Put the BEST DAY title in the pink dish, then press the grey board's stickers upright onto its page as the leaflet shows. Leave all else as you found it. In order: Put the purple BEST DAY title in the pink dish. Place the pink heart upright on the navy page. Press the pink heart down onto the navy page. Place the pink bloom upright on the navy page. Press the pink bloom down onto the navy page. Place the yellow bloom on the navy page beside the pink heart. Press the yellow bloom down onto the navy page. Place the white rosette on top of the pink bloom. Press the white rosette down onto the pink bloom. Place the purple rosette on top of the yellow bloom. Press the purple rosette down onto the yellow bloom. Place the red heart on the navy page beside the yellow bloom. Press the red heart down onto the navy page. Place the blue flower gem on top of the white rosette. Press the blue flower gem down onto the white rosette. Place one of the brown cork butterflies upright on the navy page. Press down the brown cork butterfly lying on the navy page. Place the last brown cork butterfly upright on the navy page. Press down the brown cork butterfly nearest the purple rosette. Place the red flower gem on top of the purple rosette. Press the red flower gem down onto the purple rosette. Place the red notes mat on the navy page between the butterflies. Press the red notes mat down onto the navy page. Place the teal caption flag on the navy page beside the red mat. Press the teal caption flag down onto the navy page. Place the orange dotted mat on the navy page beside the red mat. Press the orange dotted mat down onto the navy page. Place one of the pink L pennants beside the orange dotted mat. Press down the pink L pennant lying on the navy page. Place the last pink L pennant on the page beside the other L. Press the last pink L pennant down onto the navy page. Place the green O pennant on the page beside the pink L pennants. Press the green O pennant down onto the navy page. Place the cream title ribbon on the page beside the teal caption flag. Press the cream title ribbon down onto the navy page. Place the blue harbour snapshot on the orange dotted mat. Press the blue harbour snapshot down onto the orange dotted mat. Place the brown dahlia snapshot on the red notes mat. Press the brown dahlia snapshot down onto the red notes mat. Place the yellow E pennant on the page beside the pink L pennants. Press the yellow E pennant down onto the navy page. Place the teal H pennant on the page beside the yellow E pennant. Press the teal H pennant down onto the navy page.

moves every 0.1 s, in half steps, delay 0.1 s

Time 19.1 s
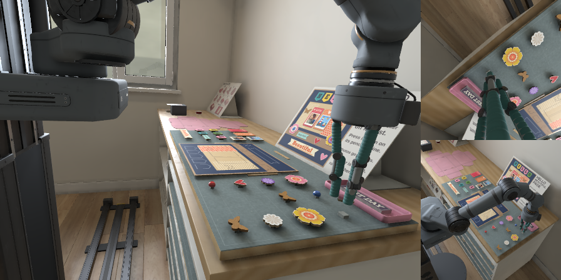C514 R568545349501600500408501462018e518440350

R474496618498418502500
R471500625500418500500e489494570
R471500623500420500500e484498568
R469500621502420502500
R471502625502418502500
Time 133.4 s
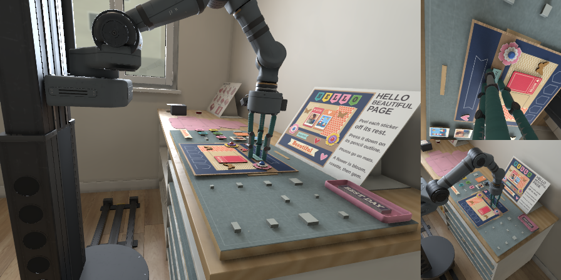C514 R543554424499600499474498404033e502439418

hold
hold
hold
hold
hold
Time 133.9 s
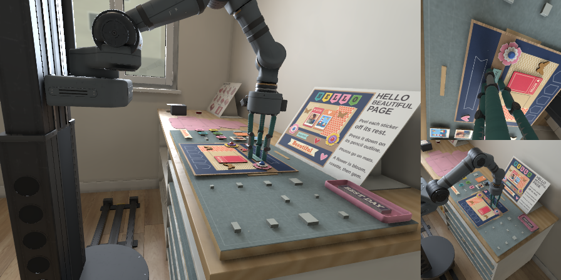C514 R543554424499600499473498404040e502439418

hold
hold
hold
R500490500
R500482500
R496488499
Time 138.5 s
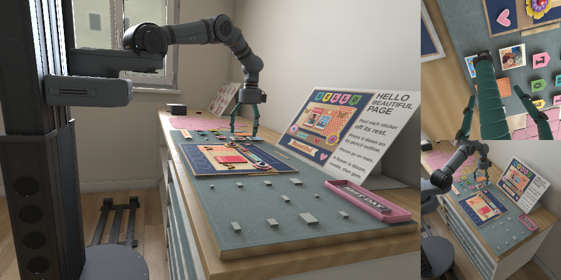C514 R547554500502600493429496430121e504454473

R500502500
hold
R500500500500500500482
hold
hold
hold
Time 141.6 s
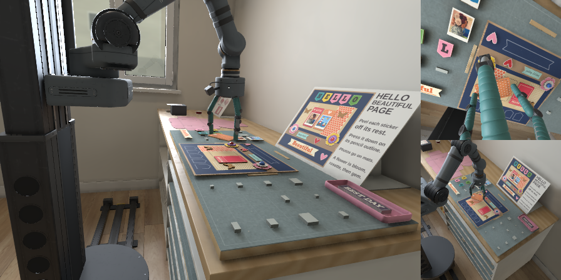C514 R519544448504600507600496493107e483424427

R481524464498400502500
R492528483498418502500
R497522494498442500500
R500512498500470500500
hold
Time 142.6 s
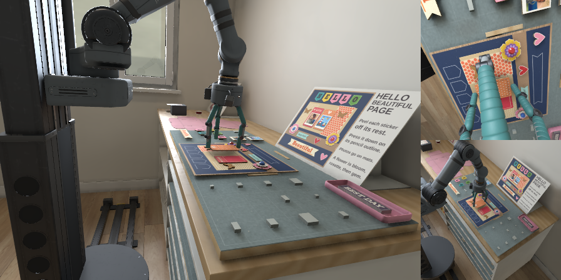C514 R514550439497600507571497570107e486428422

R502520500
R502516500
R500510500
R498506500500500500510
R500502500500500500509
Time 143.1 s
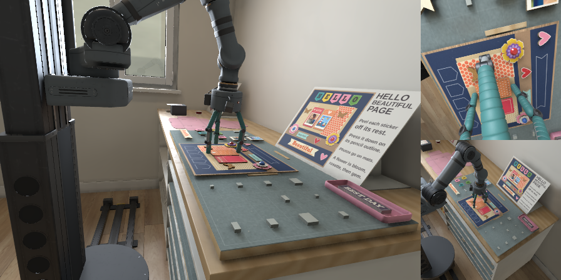C514 R514555439498600507571497571107e488431423

hold
hold
hold
hold
hold
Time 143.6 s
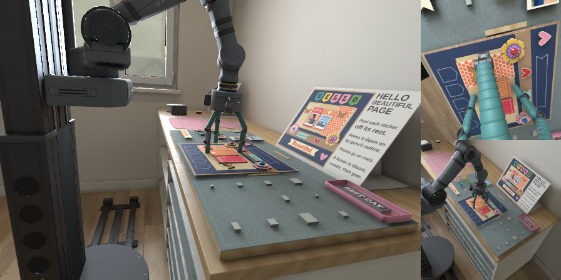C514 R514555439498600507571497571116e488431423

hold
R500486500
R500476498
R500482488498500498500
R505494479494500499460
R509498475492500499460
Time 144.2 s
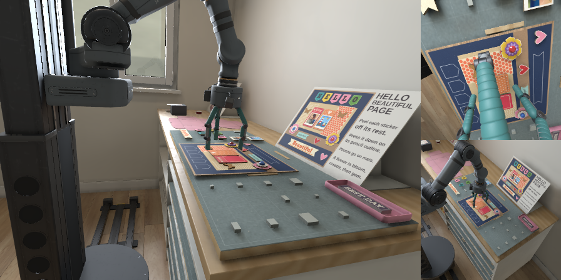C514 R514551437498600505571498571115e486428422

R509500475494500497460
R507500473494500497460e495500491
R507498475494500499460e499506492
R504498485496500499460
R501500496498500500460
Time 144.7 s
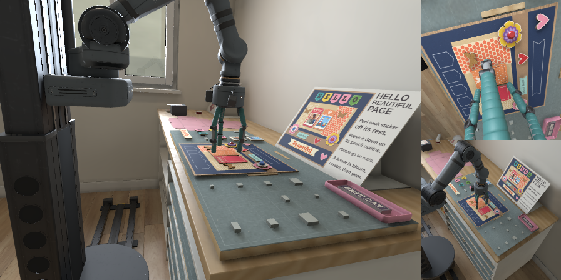C514 R516551431500600500571500571080e486428420

R500500500498500500460
R500500500500500500465
hold
hold
hold
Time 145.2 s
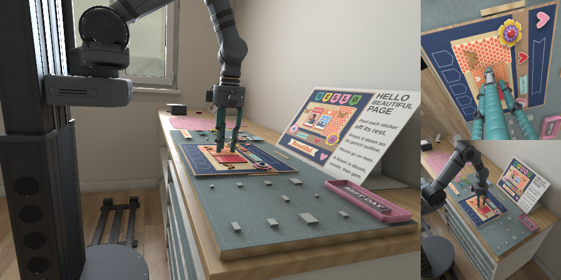C514 R516551430500600500571500571031e486428420

R500502500
R500506500
R500512500
R500512500
R500510500
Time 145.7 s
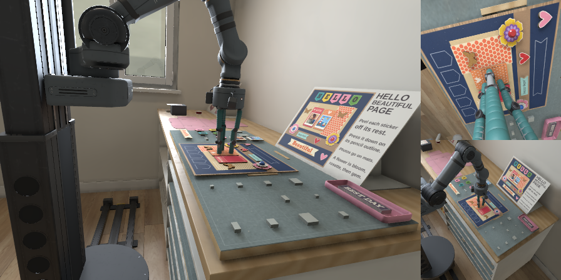C514 R516553430500600499571501571032e487429420

R500508500
hold
hold
R500494500
R500478500500504500500
R500468504500520500500
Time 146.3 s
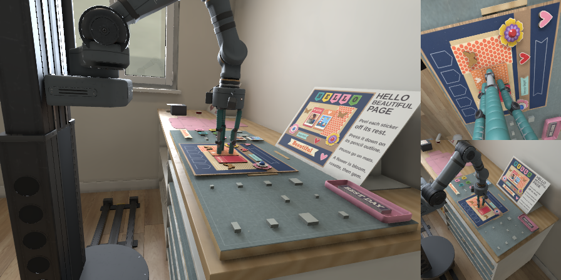C514 R516551430500600499571500570032e486428420

R499466508500540500530
R501470522500566500500
R501478538500586500500
R501488558500592500500
R501496572500594500500
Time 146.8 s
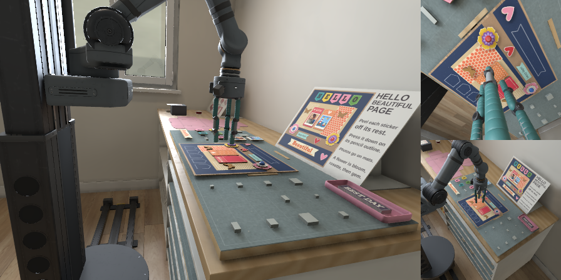C514 R516544439500600500599500513054e483424424

R500500579500594500500e500510546
R500500579500594500500
R500500579502594500500
R500500579502594500500
R500502579502594500500
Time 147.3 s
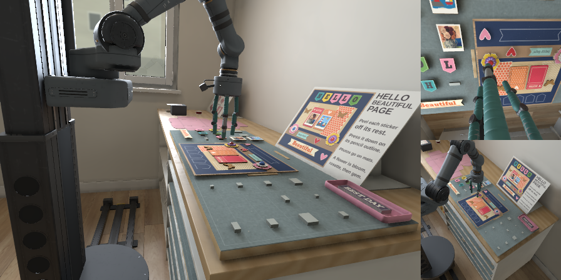C514 R516544460500600500572500431062e484427438

R500500579502594498500
R500500579500596498500
R499500575500596500500
R501502568502594500500e503520540
R501504556502594498500e498518531
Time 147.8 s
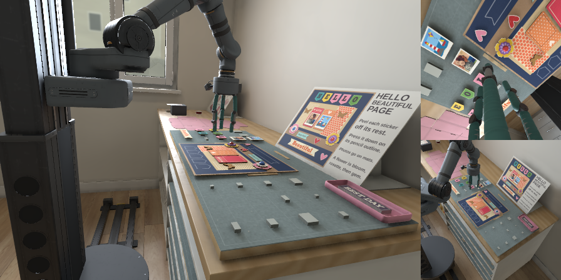C514 R517544480500600500499500400062e485430449

R499510538502594498500e499518522
R499516522502590500500
R501518510502574500500
R500514504502552498500
R498508502500528498500
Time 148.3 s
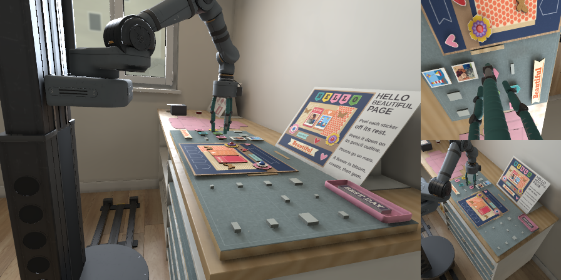C514 R517548487500600500428500431062e486434455

hold
hold
hold
R502512498502500502492
R502522498500502502500
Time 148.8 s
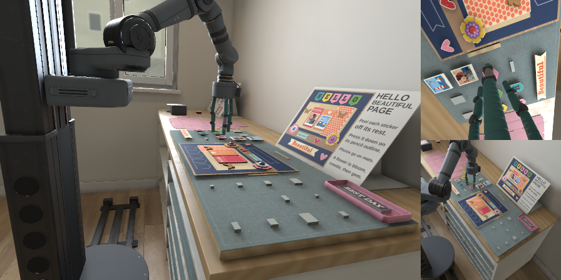C514 R517548487501600500423501437062e486435456

R502522498500502502500
R500516500
R500510500
hold
hold
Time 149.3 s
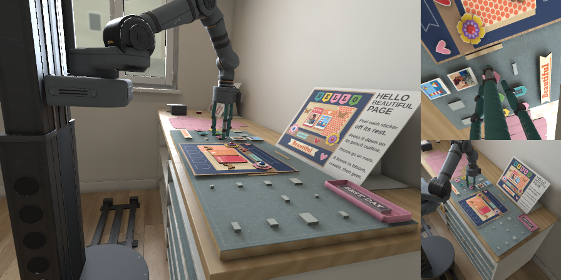C514 R517553487500600500422500437054e488438457

R500500500500500500483
hold
hold
hold
hold
hold
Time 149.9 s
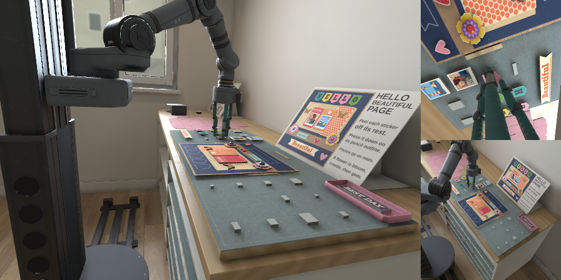C514 R517553487500600500422500437041e488438457

R500500500500500500494
hold
hold
hold
hold
R500490500
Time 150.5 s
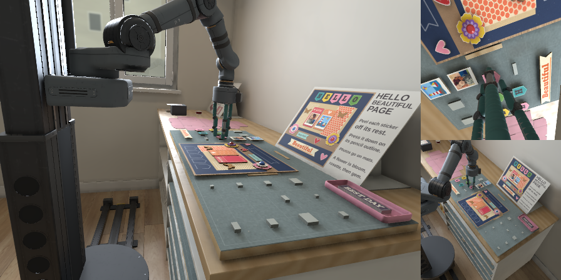C514 R517553487500600500422500437041e488438457

R500476498500496500500
R497466494500478500500
R496462484500456500500
R487470457500428500500
R477484430500408500500
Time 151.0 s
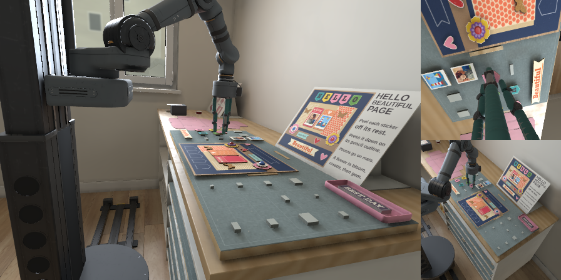C514 R516545485500600501440501420041e485431452

R471492413500400500500
R468496405500398500500
R468500403498396502500
R466500404498398502500
R468500405498398502500
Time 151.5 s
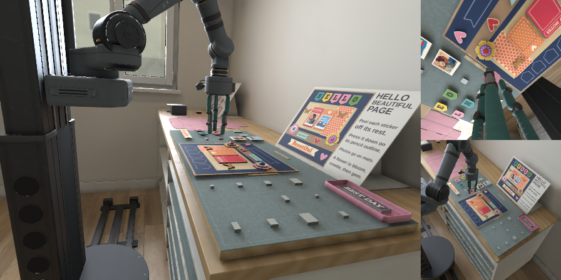C514 R507544460500600501531501405041e478423435

R468500403498396500500e476488438
R468502403498396500500
R466500404500396502500
R468500405498398502500
R471502413498398502500
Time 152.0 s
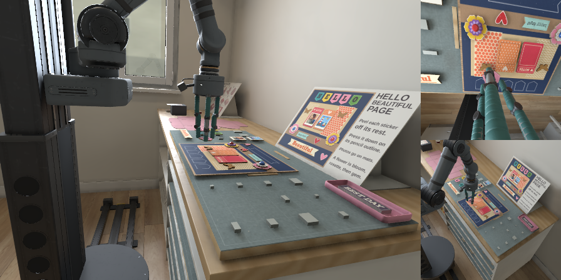C514 R498544434500600501596501473041e472419418

R477508430498396500500
R484516452498400500500
R493520475498418500500
R499518492498440500500e508516501
R500510498498468500500
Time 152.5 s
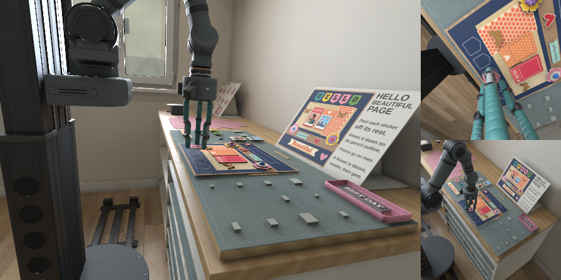C514 R493548420499600500583501556041e472420413

R498502500
hold
hold
R502512500
R502524500
